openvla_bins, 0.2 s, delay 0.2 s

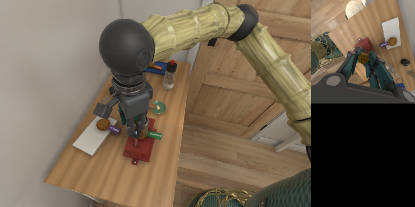R -64 54 431, -8 62 78, -50 -70 51, 26. Camera 628, 7 -62 -78

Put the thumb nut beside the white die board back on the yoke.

128 130 131 128 127 127 0
